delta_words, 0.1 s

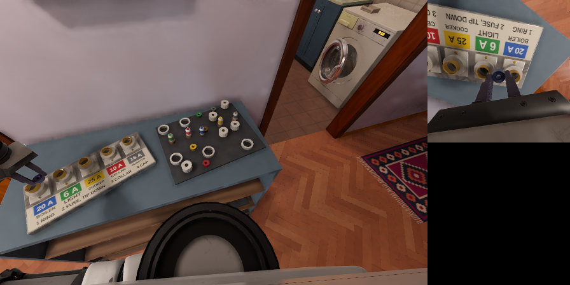R -575 510 240, 1 100 -1, -51 0 -86, 26. Base. Camera 1420, 0 80 60, 100 0 0

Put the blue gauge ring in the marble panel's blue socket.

R left 32 near 11 ccw 3 close 10
